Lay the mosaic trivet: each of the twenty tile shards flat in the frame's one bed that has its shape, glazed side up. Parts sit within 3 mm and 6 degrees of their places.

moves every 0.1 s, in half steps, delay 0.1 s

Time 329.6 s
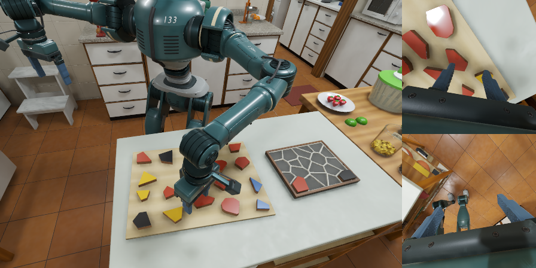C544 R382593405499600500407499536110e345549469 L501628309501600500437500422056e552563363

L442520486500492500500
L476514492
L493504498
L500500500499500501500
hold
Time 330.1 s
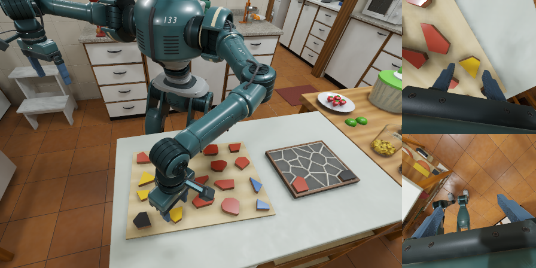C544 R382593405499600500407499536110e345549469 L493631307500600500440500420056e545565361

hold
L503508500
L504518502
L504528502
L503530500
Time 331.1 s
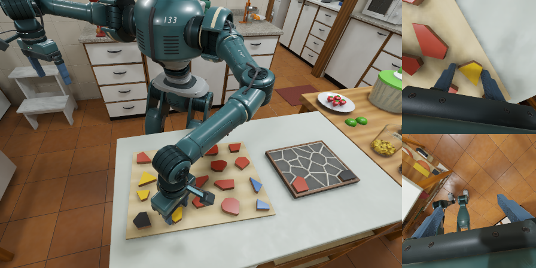C544 R382593405499600500407499536110e345549469 L494637307501600499440500420050e545567361

L500500500500500500497
hold
L500500500500500500497
hold
L500500500500500500497
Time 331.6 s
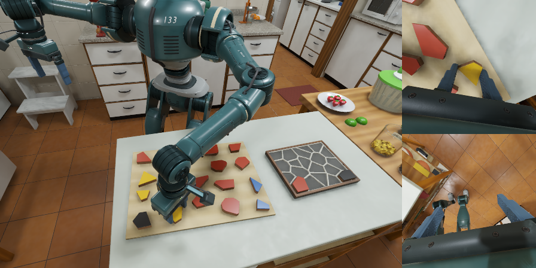C544 R382593405499600500407499536110e345549469 L494637307501600499440500420045e545567361

hold
L500498500
L500488500
L501474501
L510460504500502500500
L525452509500508500500
L549456522500518500500
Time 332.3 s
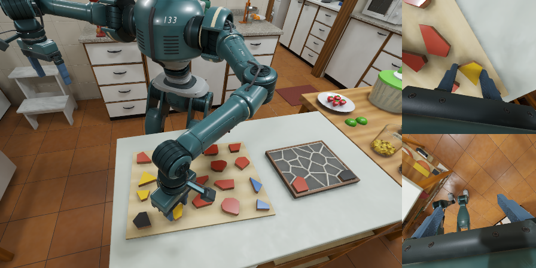C544 R382593405499600500407499536110e345549469 L495632307501600499440500420045e546565362

L571464531500524500500
L594478541501532501500
L608490547501536501500
L613498550500538500500
L612500551500538500500
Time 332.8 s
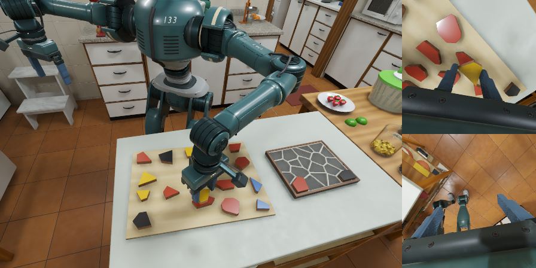C544 R382593405500600500407499536110e345549469 L518624317500600499420499440045e573562374

L612500551501538499500
L613500550501540499500
L613500550503540500500
L613500550503538500500
L611500549500538500500
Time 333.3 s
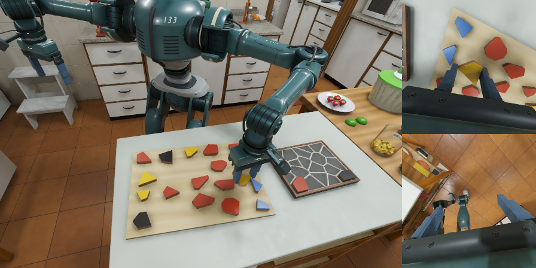C544 R382593405500600500407499536110e345549469 L548624330500600500404500472045e593562395

L612500548500540500500
L612500548500538500500
L613500550500538500500
Re500498500 L612500551500540500500e525504578
L612500548500540500500
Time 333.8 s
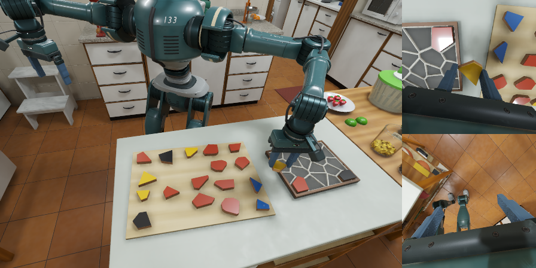C544 R382593405500600500407499536110e345549469 L579624343500600499400500507045e602562417

L612500548500538500500
L612500548501538499500
L612502548501540499500
L612504548500540500500e502504542
L612510548499540499500e502508537
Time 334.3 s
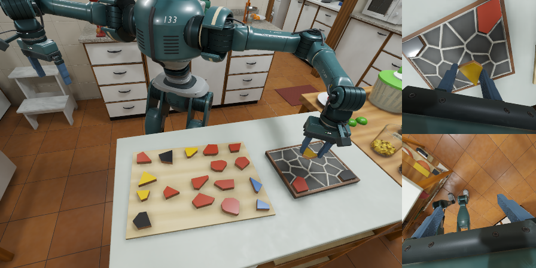C544 R382593405499600500407499536110e345549469 L609624356500600500409500541045e605562432

L608518547499538499500e501504527
L583524535500528500500e500502511
L552526523500518500500e500504503
L522516509
hold
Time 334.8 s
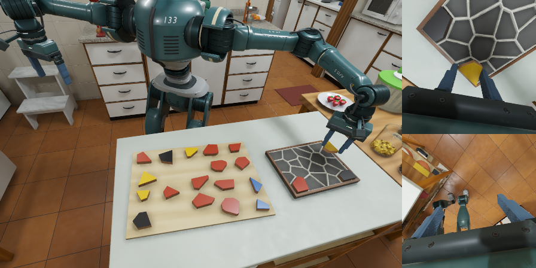C544 R382593405499600500407499536110e345549469 L629629365499600500422499562045e605563436

L500500500
hold
hold
L500506500499502499500
L501514501
L500520503499500499500
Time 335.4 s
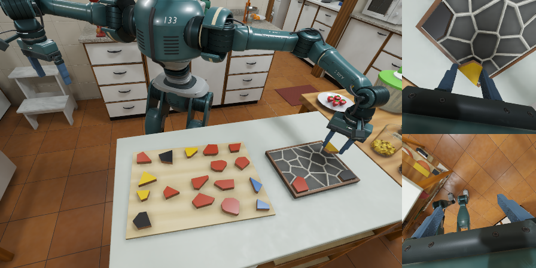C544 R382593405499600500407499536110e345549469 L630630365500600499423501564045e605563436

L500522500
L500518500
L500514500
L500508500
L500504500500500500506
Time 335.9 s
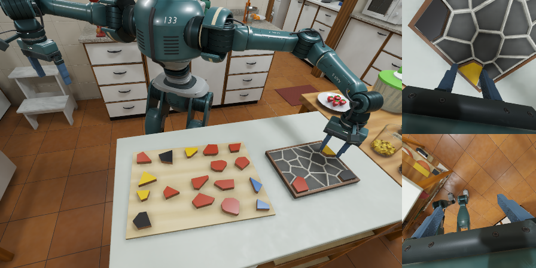C544 R382593405499600500407499536110e345549469 L630635366501600499423501563045e605563436

L500502500
hold
hold
L500498500
L500488500
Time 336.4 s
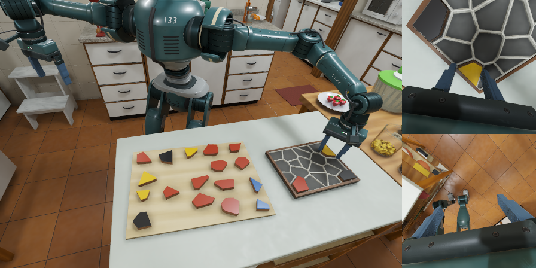C544 R382593405499600500407499536110e345549469 L630635365501600499423501563051e605563435

L500476500
L490470496500496500500
L476468490500492500497
L452472476500484500500e499502499
L429478466500476500497
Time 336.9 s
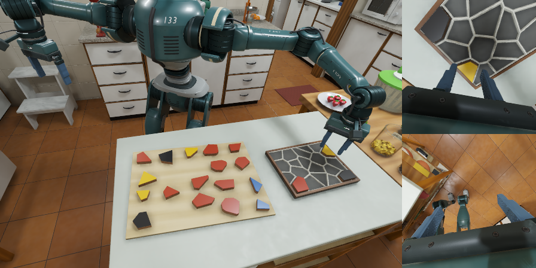C544 R382593405499600500407499536110e345549469 L625628363501600499419501558048e605562436

L406486454501470501500
L394492449501466501497
L388496446501464501500
L388500446501462501497
L388500446501462501500
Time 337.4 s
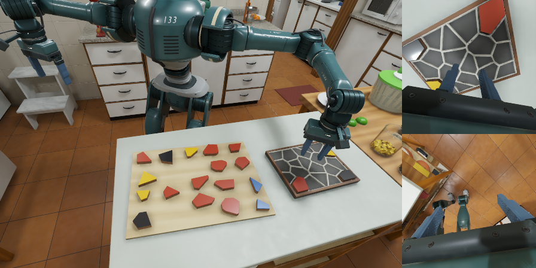C544 R382593405499600500407499536110e345549469 L598626350501600500405501531039e604561425

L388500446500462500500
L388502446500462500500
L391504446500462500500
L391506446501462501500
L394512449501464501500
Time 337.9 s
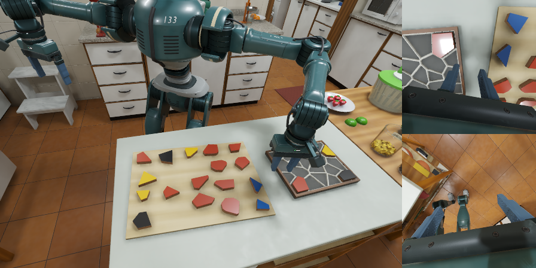C544 R382593405499600500407499536110e345549469 L568627336500600500400500497039e598562405

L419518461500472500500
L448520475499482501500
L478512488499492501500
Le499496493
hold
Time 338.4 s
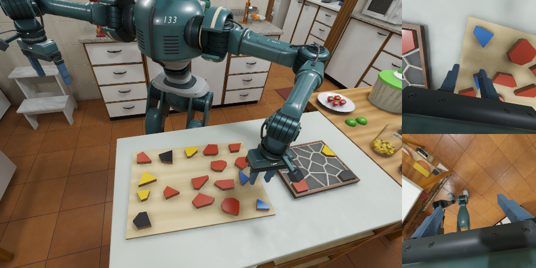C544 R382593405499600500407499536110e345549469 L555631330500600500402500482039e592563395

hold
L500492494500490500500
L500482486500480500500
L498480472500462500500
L497484462500446500500
